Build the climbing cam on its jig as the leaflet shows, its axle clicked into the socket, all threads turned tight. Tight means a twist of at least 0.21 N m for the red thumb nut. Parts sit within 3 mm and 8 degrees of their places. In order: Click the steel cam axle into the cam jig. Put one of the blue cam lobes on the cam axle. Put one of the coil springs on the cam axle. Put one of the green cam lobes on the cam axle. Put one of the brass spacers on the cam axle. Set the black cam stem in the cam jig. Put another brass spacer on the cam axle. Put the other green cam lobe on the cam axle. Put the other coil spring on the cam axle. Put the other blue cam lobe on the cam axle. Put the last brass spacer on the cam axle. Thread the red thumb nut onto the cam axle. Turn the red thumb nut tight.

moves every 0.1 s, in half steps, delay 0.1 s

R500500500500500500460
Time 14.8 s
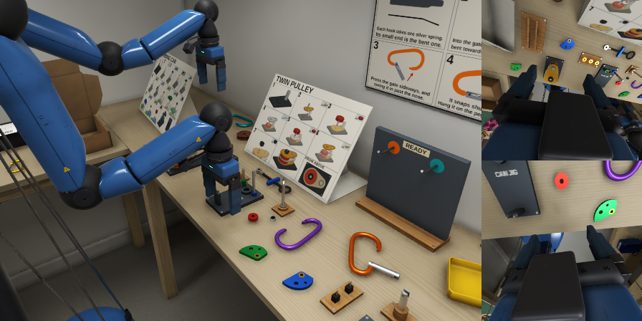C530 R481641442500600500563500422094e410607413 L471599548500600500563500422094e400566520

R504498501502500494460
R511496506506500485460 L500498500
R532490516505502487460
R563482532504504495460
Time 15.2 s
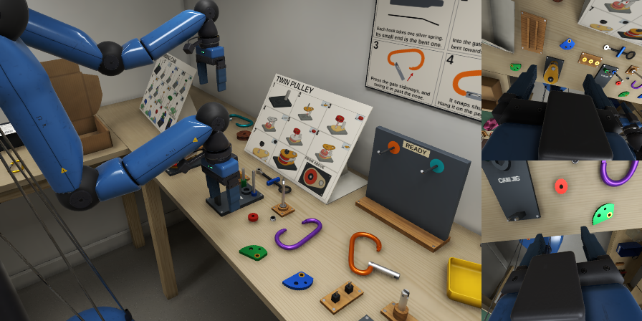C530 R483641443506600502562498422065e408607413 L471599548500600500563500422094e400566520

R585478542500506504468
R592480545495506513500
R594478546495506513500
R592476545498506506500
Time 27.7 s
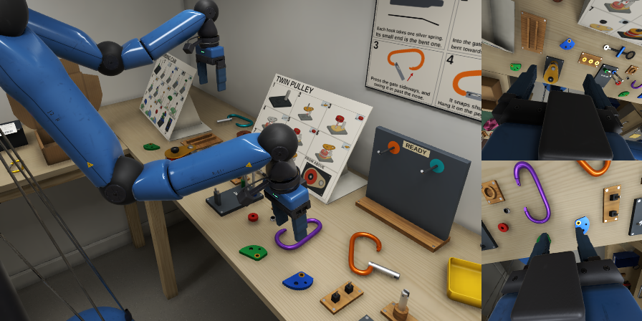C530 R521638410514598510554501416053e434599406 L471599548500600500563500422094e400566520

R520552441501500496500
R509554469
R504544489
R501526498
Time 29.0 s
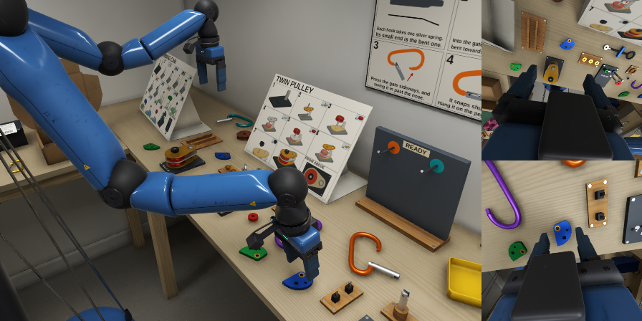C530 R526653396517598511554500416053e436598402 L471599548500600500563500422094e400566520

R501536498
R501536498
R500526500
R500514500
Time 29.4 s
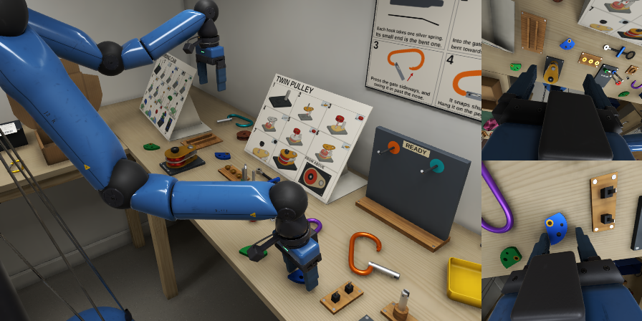C530 R526661396517598511554500416053e436598401 L471599548500600500563500422094e400566520

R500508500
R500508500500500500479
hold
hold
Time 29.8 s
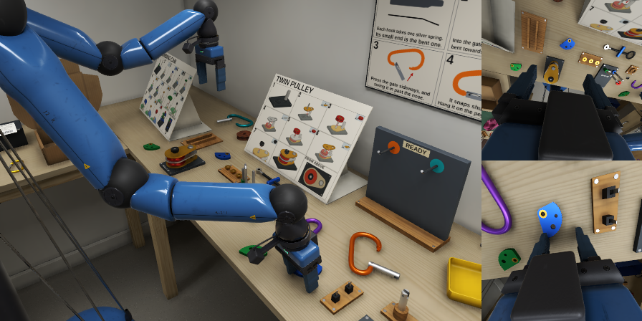C530 R526662396517598512554500416053e437598401 L470599548500600500563500422094e400566520

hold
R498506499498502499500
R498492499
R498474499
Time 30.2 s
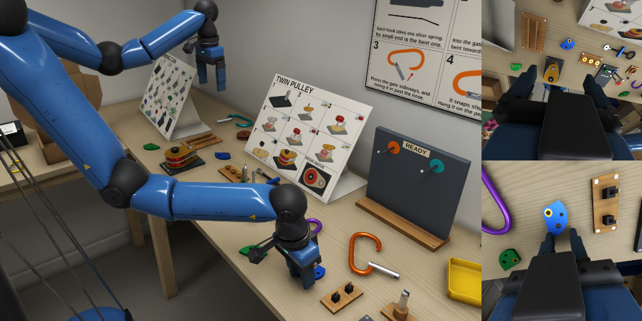C530 R526662396518598512553500415032e437598401 L471599548500600500563500422094e400566520

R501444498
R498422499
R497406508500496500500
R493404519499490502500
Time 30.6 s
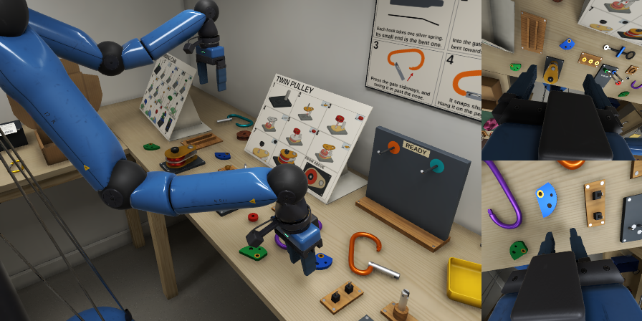C530 R526651396518598511553500415032e436598402 L471599548500600500563500422094e400566520

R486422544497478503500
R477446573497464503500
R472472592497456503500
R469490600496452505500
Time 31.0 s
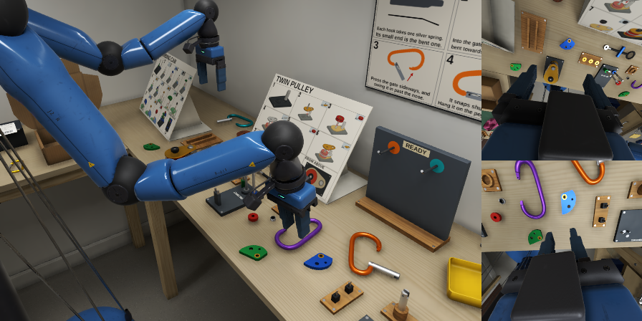C530 R523634405515598512566499425032e437598404 L471599548500600500563500422094e400566520

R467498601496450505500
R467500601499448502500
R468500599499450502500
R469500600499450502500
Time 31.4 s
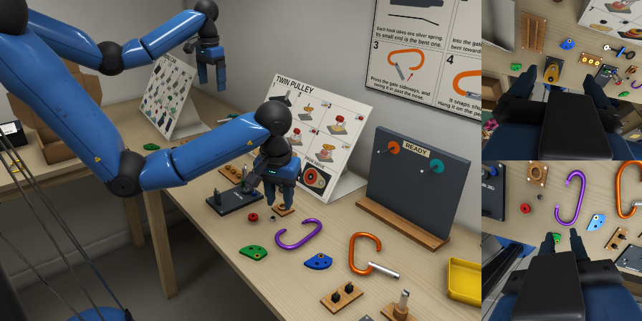C530 R515633430507599514591499460032e435599412 L471599548500600500563500422094e400566520

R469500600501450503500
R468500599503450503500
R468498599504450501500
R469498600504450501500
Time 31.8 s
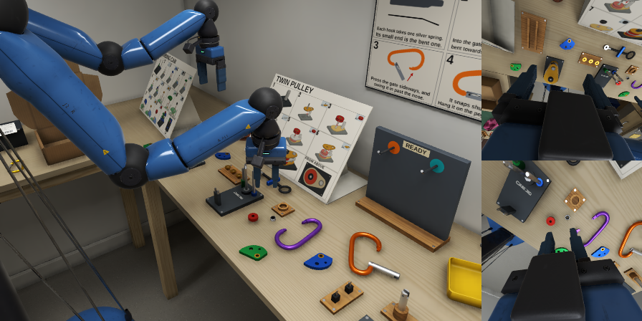C530 R508633452500599515600501497032e435598419 L471599548500600500563500422094e400566520

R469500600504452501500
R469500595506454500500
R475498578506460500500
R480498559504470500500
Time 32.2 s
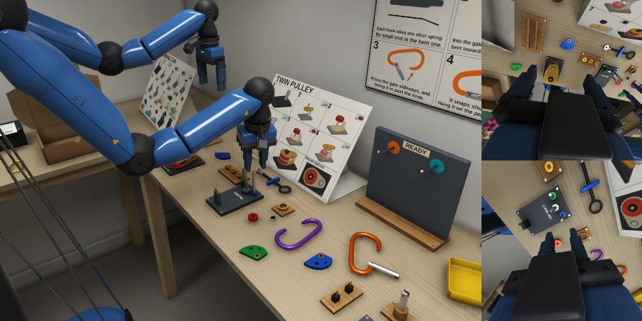C530 R502633474493598517594501533032e436596427 L471599548500600500563500422094e400566520

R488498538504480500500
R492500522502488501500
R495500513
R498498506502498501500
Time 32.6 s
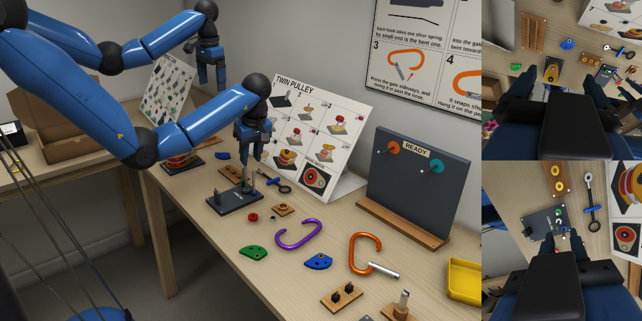C530 R499633481491598518589500546032e437594432 L471599548500600500563500422094e400566520

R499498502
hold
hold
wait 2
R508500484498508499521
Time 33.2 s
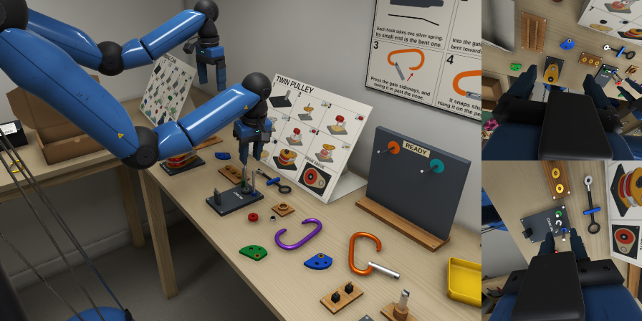C530 R499633482490598519589500546032e437594432 L471599548500600500563500422094e400566520

R519502466498518499500
R531504445496530500500
R540506427496542500500
R546506417496548499500
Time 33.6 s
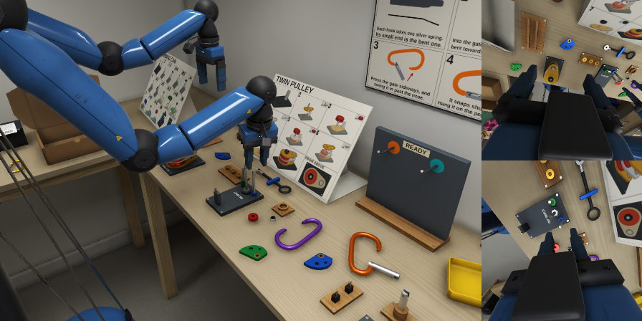C530 R503633475493598518594501534034e438595429 L471599548500600500563500422094e400566520

R550508412496550499500
R550508410496550499500
R550506410496550499500
R550506412499552497500
